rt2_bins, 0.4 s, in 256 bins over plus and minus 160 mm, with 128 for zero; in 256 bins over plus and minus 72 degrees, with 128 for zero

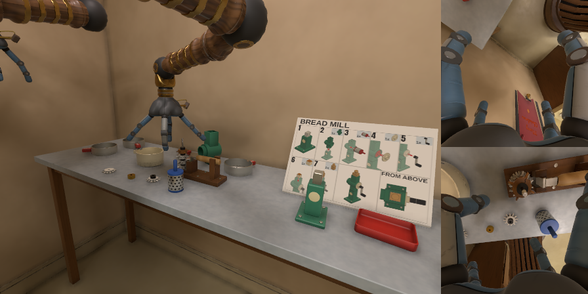R 646 102 153, 0 0 -100, -74 -67 0, 117, tips 0 -74 179, 146 0 158, 0 63 179, -146 0 157. L 279 678 388, 0 0 -100, 0 -100 0, 195, tips 0 110 179, 110 0 179, 0 -110 179, -110 0 179. Camera 77 -555 365, 79 55 -26, 58 -82 3

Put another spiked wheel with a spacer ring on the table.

0 144 124 136 128 127 123 146 128 139 128 128 128 128 128 116 125 128 128 128 128 128 128 128 128 128 0 128 128 128 128 128 128 128 128 128 128 128 128
